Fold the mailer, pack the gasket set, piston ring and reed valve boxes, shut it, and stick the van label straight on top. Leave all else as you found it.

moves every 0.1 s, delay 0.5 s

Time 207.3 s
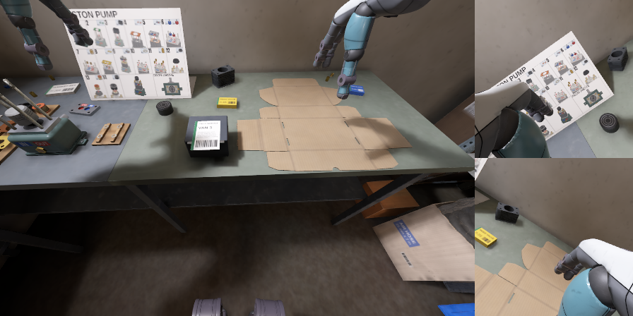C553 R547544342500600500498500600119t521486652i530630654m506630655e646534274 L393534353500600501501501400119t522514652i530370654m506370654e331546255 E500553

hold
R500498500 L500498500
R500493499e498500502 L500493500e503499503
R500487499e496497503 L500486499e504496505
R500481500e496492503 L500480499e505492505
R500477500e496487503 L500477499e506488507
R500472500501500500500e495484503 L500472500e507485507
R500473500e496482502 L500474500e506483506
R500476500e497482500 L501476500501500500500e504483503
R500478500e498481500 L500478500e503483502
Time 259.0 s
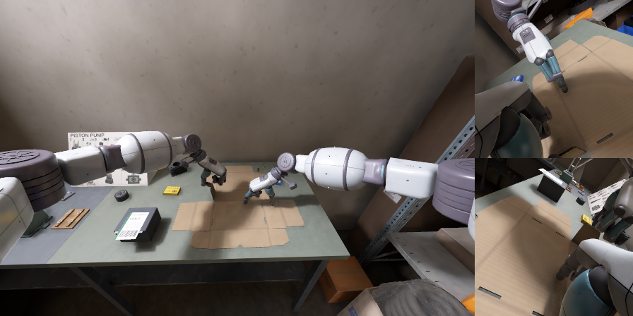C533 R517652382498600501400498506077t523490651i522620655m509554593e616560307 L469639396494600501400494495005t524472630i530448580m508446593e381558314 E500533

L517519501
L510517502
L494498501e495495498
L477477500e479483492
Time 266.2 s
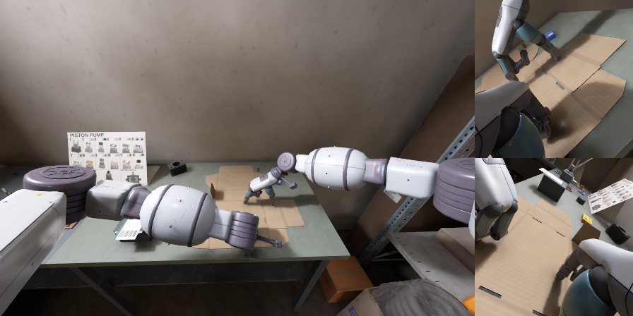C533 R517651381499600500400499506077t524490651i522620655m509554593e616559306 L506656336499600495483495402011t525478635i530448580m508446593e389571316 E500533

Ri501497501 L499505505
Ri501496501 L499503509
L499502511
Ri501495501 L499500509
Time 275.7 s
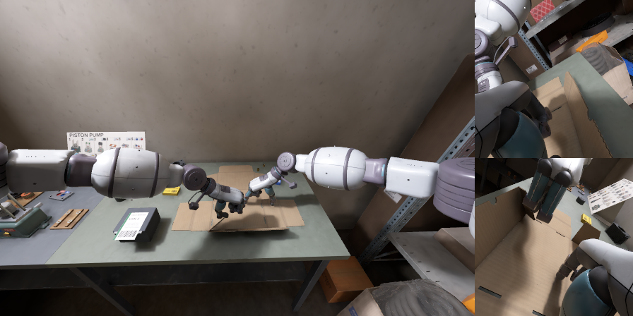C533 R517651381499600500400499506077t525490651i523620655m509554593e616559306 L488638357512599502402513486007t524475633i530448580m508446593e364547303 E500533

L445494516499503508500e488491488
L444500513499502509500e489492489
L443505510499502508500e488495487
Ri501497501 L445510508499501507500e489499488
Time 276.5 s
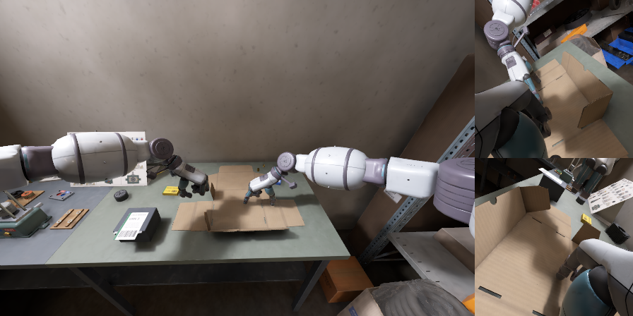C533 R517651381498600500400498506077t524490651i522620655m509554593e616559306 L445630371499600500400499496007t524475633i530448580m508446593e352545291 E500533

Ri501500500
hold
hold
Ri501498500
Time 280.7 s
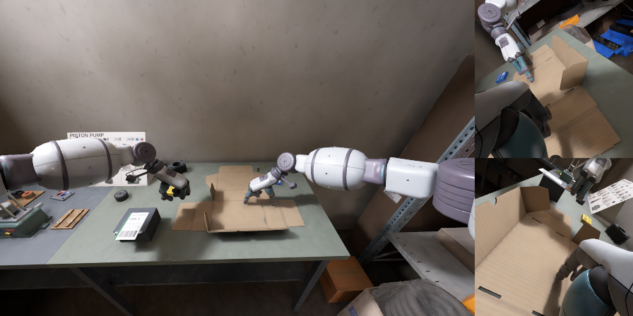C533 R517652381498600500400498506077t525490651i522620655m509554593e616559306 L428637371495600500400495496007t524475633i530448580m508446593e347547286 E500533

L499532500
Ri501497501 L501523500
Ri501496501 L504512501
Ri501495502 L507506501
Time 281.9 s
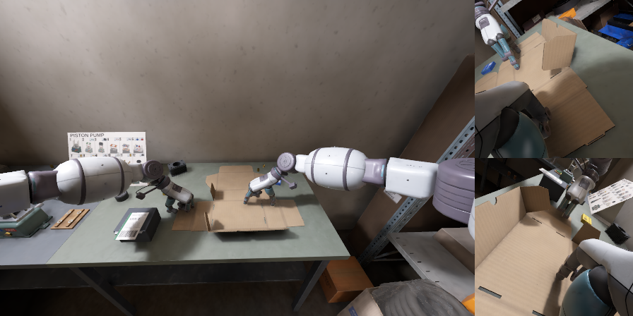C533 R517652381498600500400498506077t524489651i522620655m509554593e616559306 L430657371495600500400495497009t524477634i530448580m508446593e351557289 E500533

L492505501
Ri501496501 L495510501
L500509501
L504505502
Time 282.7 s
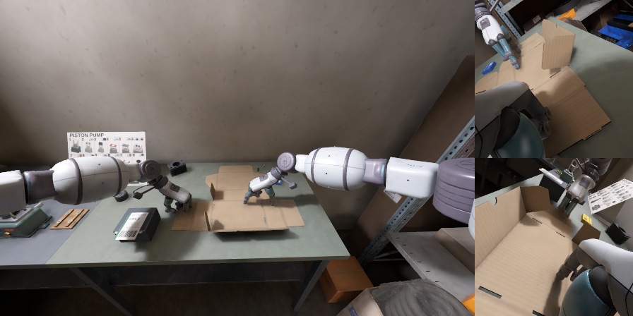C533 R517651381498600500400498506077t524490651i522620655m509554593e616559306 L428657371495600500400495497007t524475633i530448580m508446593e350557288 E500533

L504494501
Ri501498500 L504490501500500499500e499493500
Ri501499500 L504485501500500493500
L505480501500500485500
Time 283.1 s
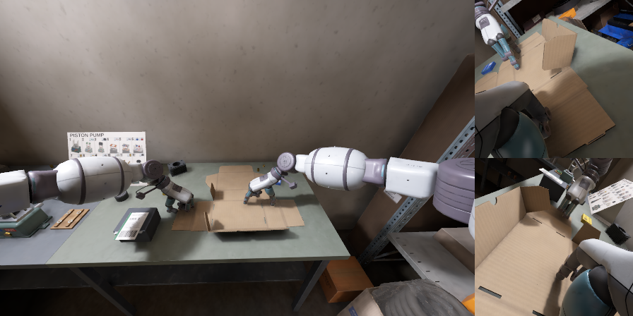C533 R518651381498600500400498506077t524490651i522620655m509554593e616559306 L430657371495600500400495497009t524477634i530448580m508446593e351557289 E500533

L508477501500500480500
L511476501500500479500
L516478501500500479500e494516489
L520483501500500480500
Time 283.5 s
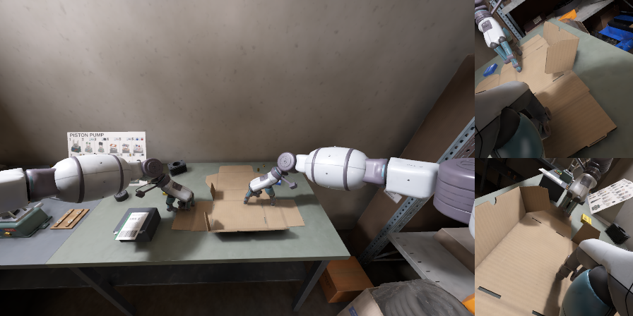C533 R517651381498600500400498506077t525490651i522620655m509554593e616559306 L431653371498600500400498497010t524477635i530448580m508446593e350555288 E500533

L524490501500500483500
L526498501500500487500e504526498
L526499501500500494500e505517502
L523492500500500502500
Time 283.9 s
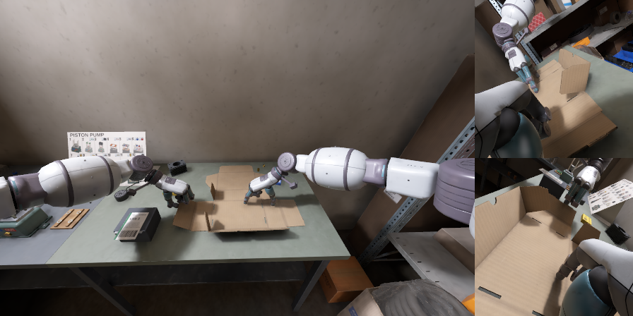C533 R518651381498600500400498506077t524489651i522620655m509554593e617559306 L435643371524597501403524497010t524477634i530448580m508446593e346561282 E500533

Ri500497501 L523485497500500507500
L525483493500500509500
L530480490500500510500
L537479488500500510500e508472515
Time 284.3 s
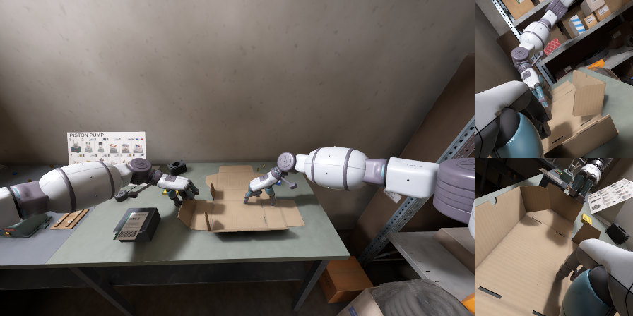C533 R517651381499600500400499506077t525490651i522620655m509554593e616559306 L444639371540592501408540497008t524475633i530448580m508446593e347568281 E500533

Ri501498500 L544482486499500508500e513472520
Ri501499500 L549486487499500506500i500500499
L553496487
Ri499499500 L555505488e524498524
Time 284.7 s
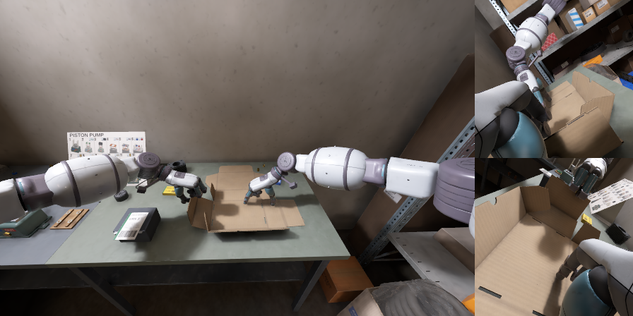C533 R518651381498600500400498506077t524490651i522620655m509554593e616559306 L453632369529596501404529497009t523476634i530448580m508446593e348561285 E500533

Ri498499500 L553517492499500498500e525507523
L548524496500500496500e524515520
Ri497497500 L531521497500500495500e514517511
Ri497497500 L513514497e504513502
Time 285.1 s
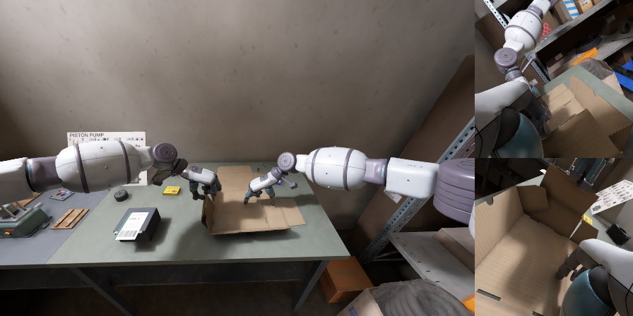C533 R517651381498600500400498505077t523489651i524620655m509554593e616559306 L471625364520598501402520497010t522477634i530448579m508444594e354552294 E500533

Ri497496500 Li500500501
hold
Ri497495501
Ri497495501 L500501502t499494500i501501511
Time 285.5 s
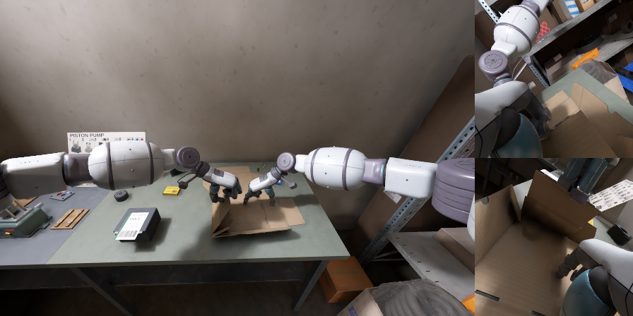C533 R517651381498600500400499505077t523490651i524621655m509554593e616559306 L489630362522598500402522498009t523475633i530448579m508445594e364554302 E500533

Ri497494501 L486495502500500501500t501493499i499479548
Ri498493501 L468487502499500502500t500493499i497469552
L455483503499500503500i495467538e475487479
L453485503499500503500t498500500i496477513e476487478
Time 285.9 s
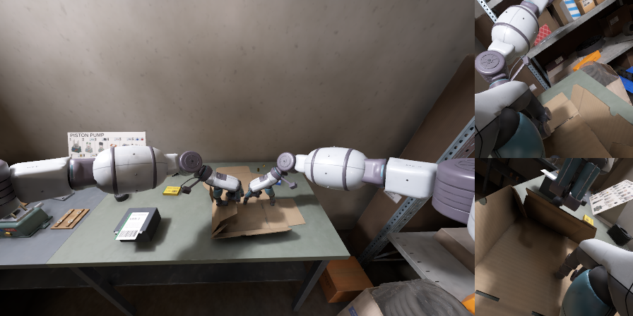C533 R517652381499600500400499505078t523490651i523621655m509554593e616560306 L490631362524597501403524498008t524475633i530448580m508446593e364556302 E500533

Ri498493501 L453493505500500504500t500502501i496486505e479490480
Ri499493501 L452499508499500504500i496490503e482494481
Ri499492501 L453497509499500505500e485494484
L456486511499500505500i498498500e487489485
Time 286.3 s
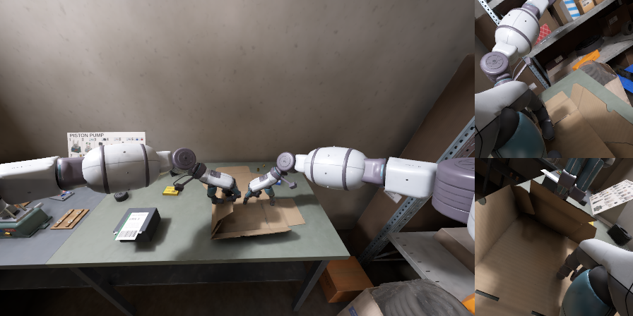C533 R517651381499600500400499505077t524490651i522621655m509554593e616559306 L479626362522598501402522497013t524467632i528422632m508446593e357554296 E500533

Ri499492502 L468480522499500505500t500501500i500503499e498488498
Ri500492502 L480480537499499504500i501506499e511488513
L498488537499494504500i501506499
Ri501493501 L512497527499487505500
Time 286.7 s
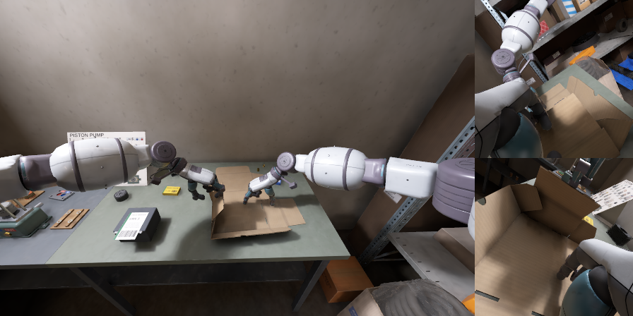C533 R517651381498600500400498505077t524489651i521620655m509554593e616559306 L460623364517599501402517497022t524469633i524408637m508446593e350550288 E500533

Ri501494501 L521503511499482505500
R503511500500501498500i500495501 L523506499499480504500
L524506494500480502500e502478501
R502511500 L525507493500480502500e504476503
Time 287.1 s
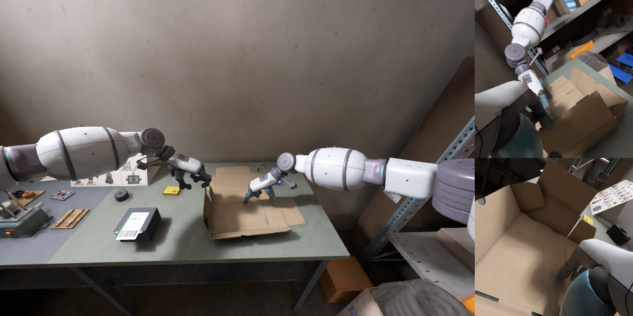C533 R517652381498600500400498505077t524489651i521619655m509554593e616560306 L450616375512599500401512494021t524470633i525412636m508446593e351546290 E500533

Ri500495501e498499502 L525507493500480502500e508472506
L525509492500480502500e512470508
Ri501496500 L524506494500480502500
L524508492499481502500e517479512
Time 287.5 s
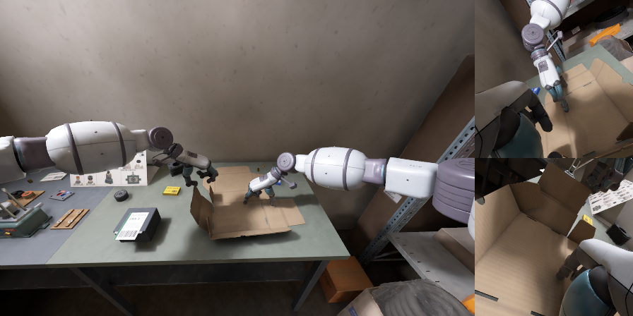C533 R517651381498600500400498505077t524490651i522620655m509554593e616559306 L458618376507600500405506469020t524470633i525414636m508446593e353540293 E500533

Ri500497500 L524507493499481502500e514496512
Ri500496501 L523508493499480502500e512507512
L523508494500480502500e514510514
Ri500494502 L523506495500480502500e516508515
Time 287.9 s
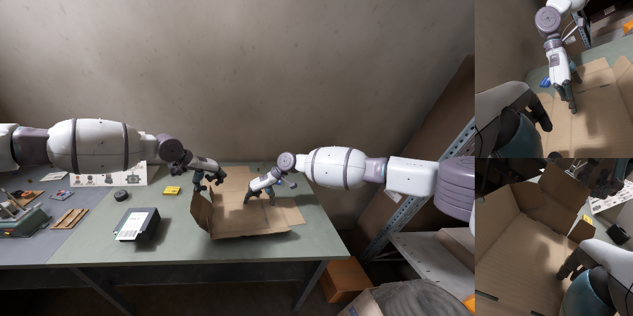C533 R517651381498600500400498506077t525490651i522620655m509554593e616558306 L468620372504600501417504444020t524470633i525414636m508446593e358528296 E500533

L517506496500486501500e514505512
Le506503505
L501502501
hold
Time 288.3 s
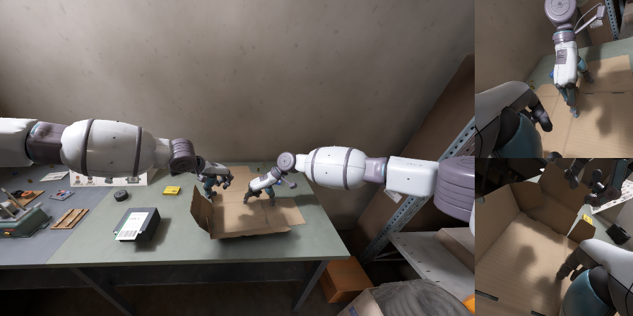C533 R517651381499600500400499506077t525490651i522620655m509554593e616558306 L477622369501600500435501424020t524470633i525414636m508446593e364528301 E500533

Ri500496500
Ri500497500
Ri500498500
hold
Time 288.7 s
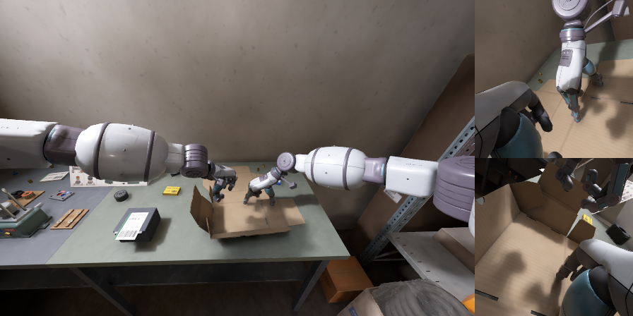C533 R517651381499600500400499506076t525490651i522620656m509554593e616558306 L481624367500600500445500417020t524470633i525414636m508446593e367530304 E500533

Ri500497501
Ri500496501
hold
hold
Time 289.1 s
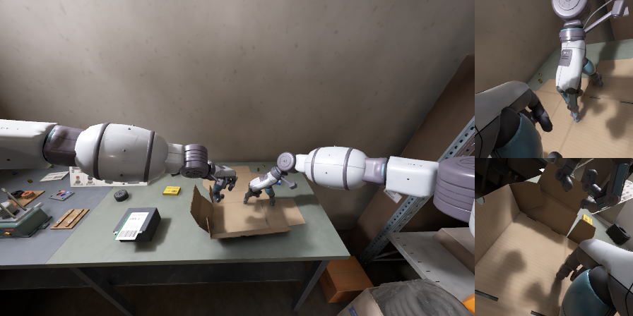C533 R517651381499600500400499506077t525490651i522620655m509554593e616558306 L481623367500600500445500417020t524470633i525414636m508446593e367530304 E500533

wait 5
R500493498499497498500t499507503i500493502 L502518500500499500500
R499475497499494498500t498513503i500495501 L503535499500498500500e506521507
R498458498500493499500t497515501i500495499 L504546496500497500500e508527509
R500452496501494500500i500496498 L504542496500497500500
R508459488500501502500t499507499i500495498e519480487 L503544494
R517466482500508505500t499507499i499493499e531482475 L504541496501498500500
R524479479500515506500t500508496i500491497 L503536497
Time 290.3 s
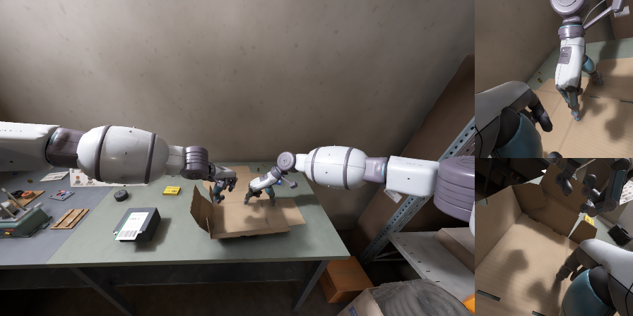C533 R517648380500600500400500502069t524496654i522615657m509554593e616557306 L482630367500600500446500416020t524470633i525414636m508446593e367534304 E500533

R526489478500518506500t501510489i500490491 L503528498
R525496478500519506500t502511482i502490486 L500523499500499500500
R522497478501519505500t502508485i503491484 L500518500
R518500477501519504500t501504490i501497492e528488466 L499511500
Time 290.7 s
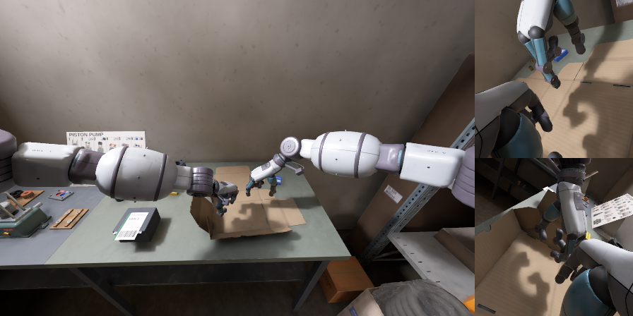C533 R520631376497600501400497502053t522508653i522609654m509554593e624548301 L484647365500600500449500414020t524470633i525414636m508446593e371545307 E500533

R514503476500519503500t500503496i501497495e522485471
R509507477500518502500t500507498i500497501m500500499e516485477 Li500501501m500500499
R505508478500518501500t500499500i500500499m499500500e513491480 Lt501497499i501505500m500500496
R502510477500517501500t500499502i500500499m499500500e513499481 Lt501493498i501508498
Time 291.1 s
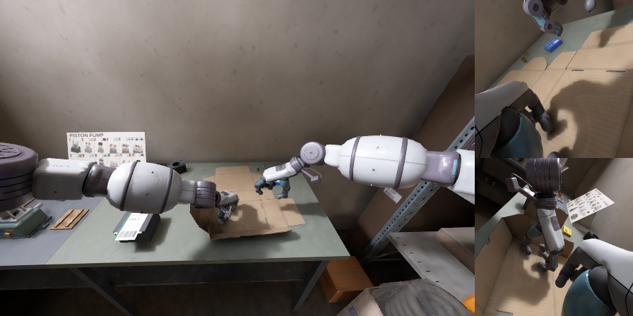C533 R529628368490599504404489527031t524522637i523594640m509554593e638546286 L484656365500600500450501414019t524470633i526415634m508446593e372552308 E500533

R502510477500517500500t500505501i501493497m500500498e513514480 Li501507499m500500496
R502511476499517500500t501514498i502485495m501500496e513525479 Lt500495500i500502501m500500496
R503509478500519500500t500500499i500500499m501500501e512528478 Lt500499501i499499502m500500496
R503513476500520500500t500495499i499506501 Lt500502502i499496503m500500496
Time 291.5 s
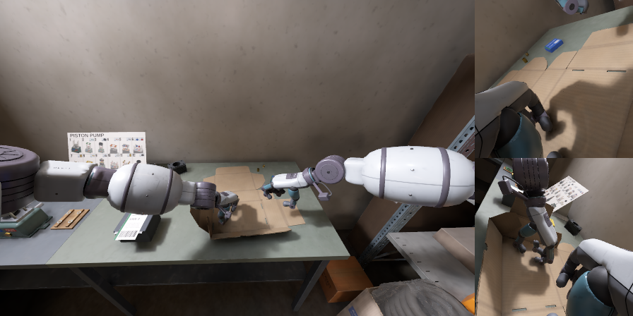C533 R534630358489599507415486551025t524527633i524591637m508554592e646540276 L484656366501600501450501414019t524470632i526415633m508446592e372553308 E500533

R502511476501520500500 Lt500503502i499495503m500500496
R502509481501516500500 Lt500504502
Li499494503m500500499
R500502499 Lm500500502
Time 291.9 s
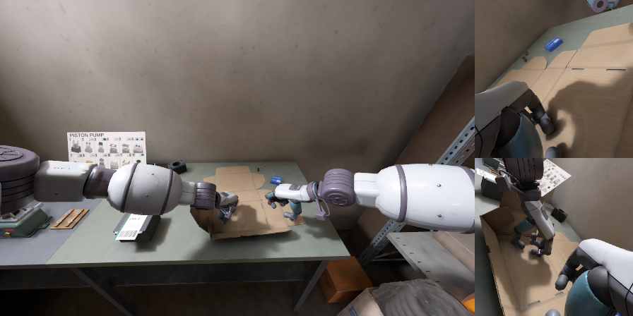C533 R535633348490599509430487570014t524534633i526582633m509554590e651547267 L484656365501600501450501414010t525464631i527421632m509445586e371553308 E500533

Lt500504502m500500504
R500501501499500500500 Lm500500504
Lt500504502i499494503m500500504
Lm500500503
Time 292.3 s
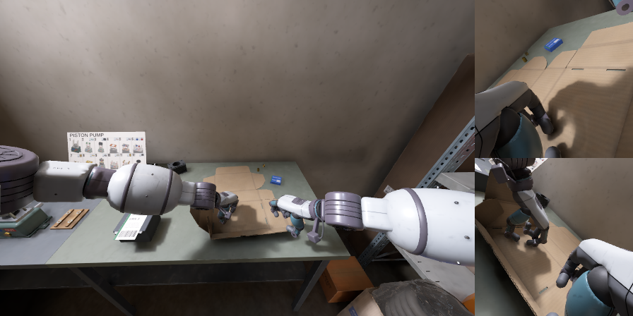C533 R535636341492599512446486583026t524526633i525590635m509554593e653555262 L484656365501600501450501414011t525464631i526421632m509445583e371553308 E500533

Ri504492503 Lm500500503
hold
Ri505486494
Ri503486493 Lm500500501
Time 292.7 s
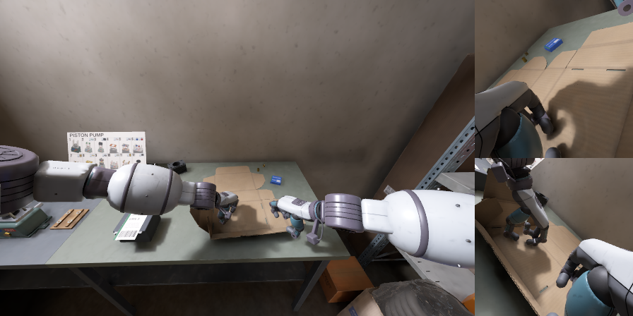C533 R535636341492599511446486583026t524526633i525591635m509554593e653555262 L484656365501600501450501414012t524465631i526420632m509446587e371553308 E500533

Ri502486493
Ri501488492
Ri500488491
Ri499489490
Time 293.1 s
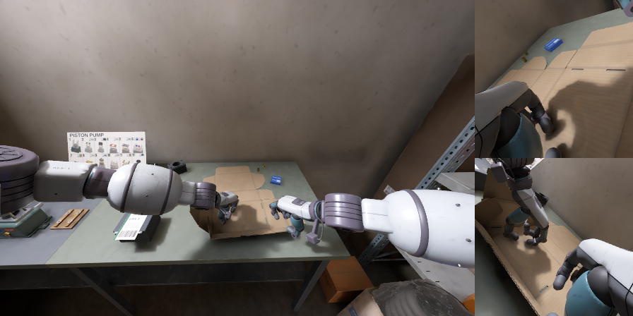C533 R535636341492599511446486583021t524526633i529582636m509554593e653555262 L484656365501600501450501414012t524466631i526420632m509446590e371553308 E500533

Ri499490490
Ri499491489
Ri499492489
Ri499493489
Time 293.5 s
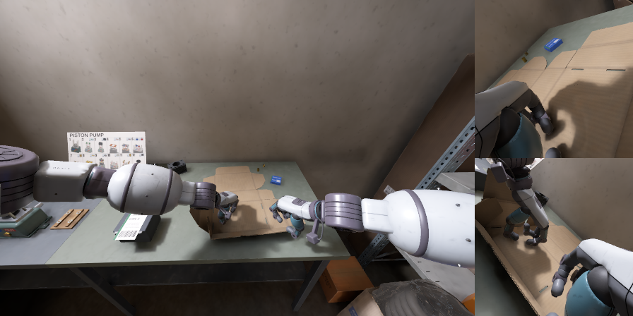C533 R535636341492599511446486583013t524526633i531564625m509554593e653555262 L484656365501600501450501414012t524466631i526420632m509446591e371553308 E500533

Ri499494488
Ri499495488
R502511501i500495488
R505529502500499500500i500497489
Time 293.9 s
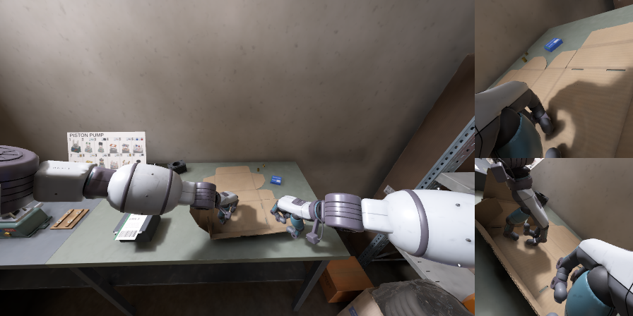C533 R535636341492599511446486583007t524526633i530552611m509554593e653555262 L484656365501600501450501414012t524466631i526420632m509446591e371553308 E500533

R506537507500496500500i500499491
R504529517500494500500i500501494e494504511 L500507500
R498510527500491500500i500503495e491491520
R489493532500487500500
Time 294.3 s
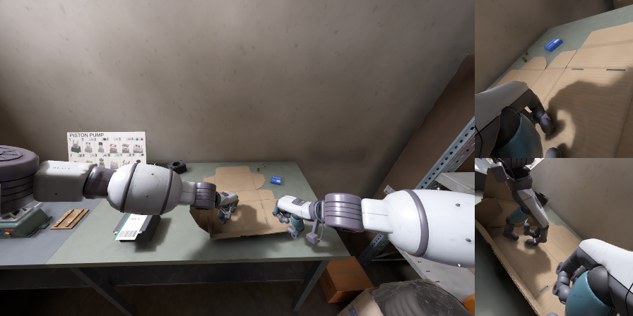C533 R536637341492599512446486583004t524526633i529545596m509554593e653555262 L484656365501600501450501414013t524466631i526419632m509446591e372553308 E500533

R482483528500483500500i501503496
R477482521500481500500i501503497
R475486512500480500500i501504497
R473490506499479500500i500504497e478471531
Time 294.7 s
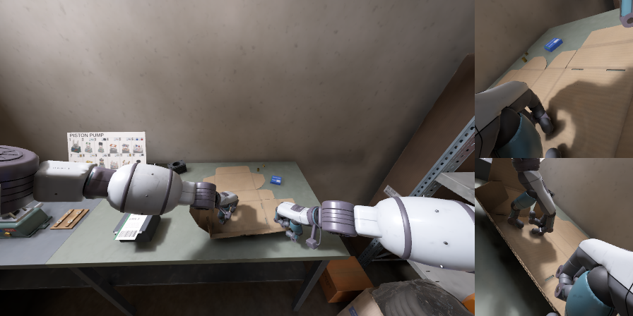C533 R537648346491599511440486579004t524526633i529545587m509554593e651557266 L484656365500600501450501414013t524466631i526419632m509446591e371553308 E500533

R472493501499479500500e479483527
R470496497499479500500e480497524
R469501491500479500500
R468505486500479500500
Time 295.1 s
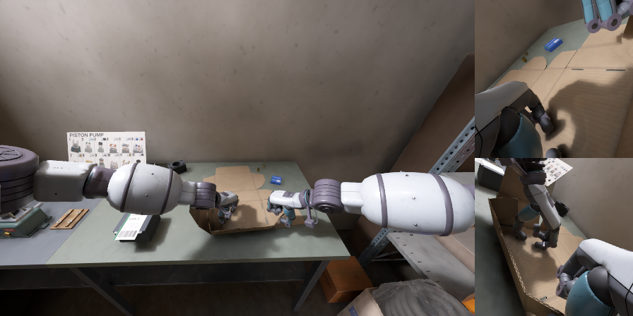C533 R529641355489599509422486561006t524525633i530549582m509554593e644545279 L484656365501600501450501414013t524466631i526419632m509446591e371553308 E500533

R471510482499481500500
R476512480499483501500
R480510483499485501500e490517510
R479505491500487501500
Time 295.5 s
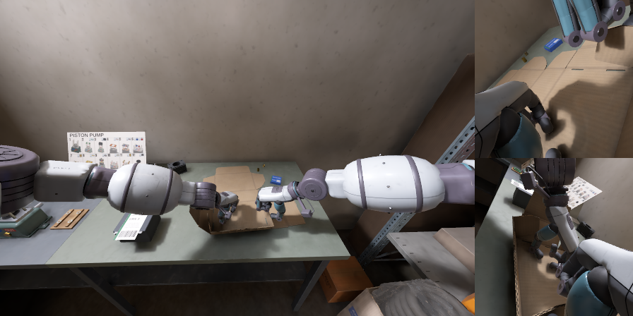C533 R517639353487599505408486536008t523525633i530552580m509554593e636543289 L484656365501600501450501414013t524466631i526419632m509446591e372553308 E500533

R480491504500487500500
R487474516500487500500
R501468529500489499500e489496510
R518479538499493497500e491495508
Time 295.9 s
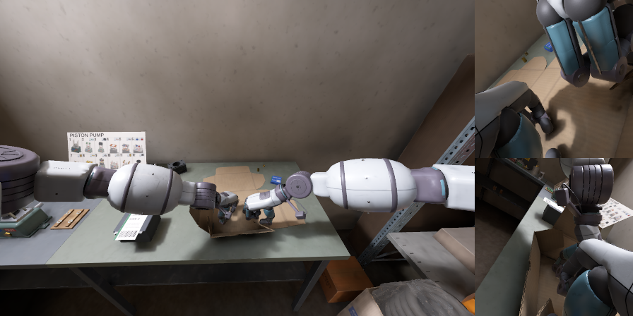C533 R507643345486599502402486513008t523525633i530552580m509554593e632551293 L484656365501600501450501414013t524466631i526419632m509446591e372553308 E500533

R529494545499496496500e491499508
R534505548500498495500e491503508
R534510549500499494500e489504509
R534511549501499493500e486503511
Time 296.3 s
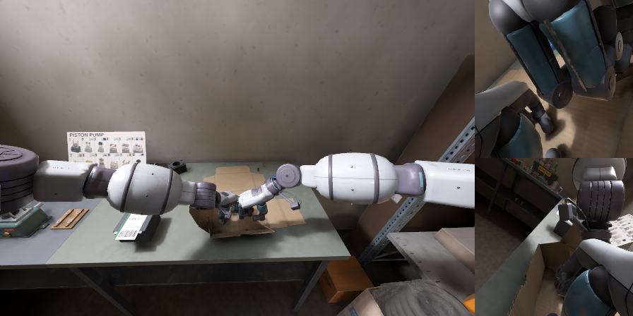C533 R502635350486599500401486495007t524526633i530552580m509554593e627552298 L484656365501600501450501414013t524466631i526419632m509446591e372553308 E500533

R534511549501499493500e484503512
R535511549501499494500e482503514
R535511549501499494500e479503516
R534512549501499493500e476504516
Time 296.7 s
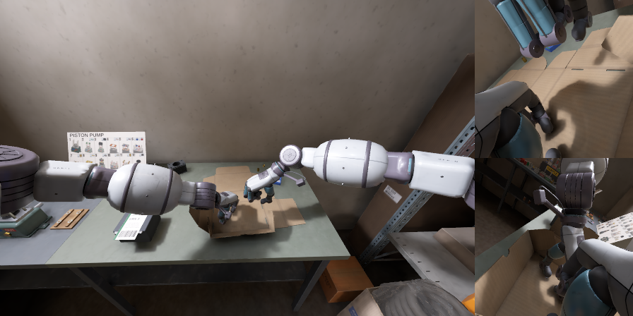C533 R514634368492600499401492491007t524526633i530552580m509554593e623553302 L484656365501600501450501414013t524466631i526419632m509446591e371553308 E500533

R527509539501500494500e479503514
R514506521
hold
R501501501
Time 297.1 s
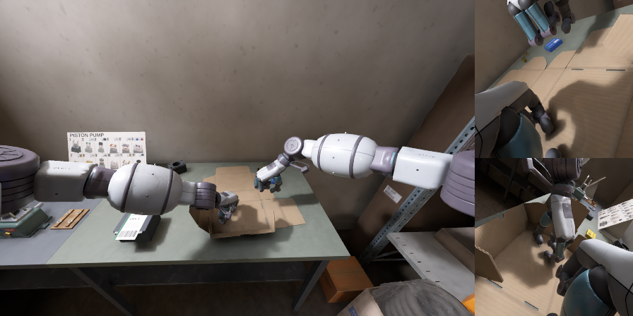C533 R528638387500600500401500489007t524526633i530552580m509554593e616555307 L484656365501600501450501414013t524466631i526419632m509446591e371553308 E500533

hold
hold
hold
R500502502
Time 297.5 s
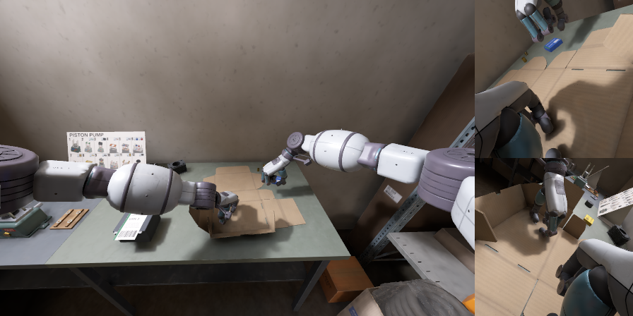C533 R535641397504600500401504489007t524526633i530552580m509554593e610556310 L484656365501600501450501414013t524466631i526419632m509446591e372553308 E500533

hold
R500502502
hold
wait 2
R499517501
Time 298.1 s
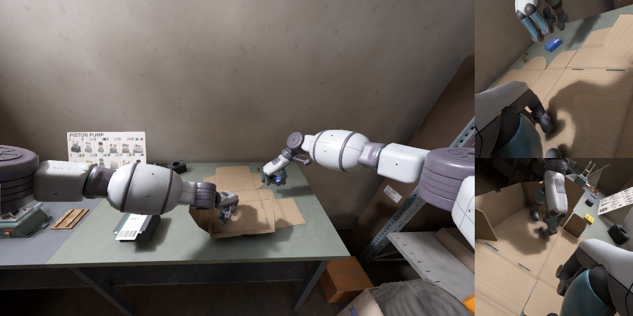C533 R536641398505600501401505489007t524526633i530552580m509554593e610556311 L484656365501600501450501414013t524466631i526419632m509446591e371553308 E500533

R499532501500499500500
R499540500e491519503
R499533501
R500525501
R500520500
R500511501
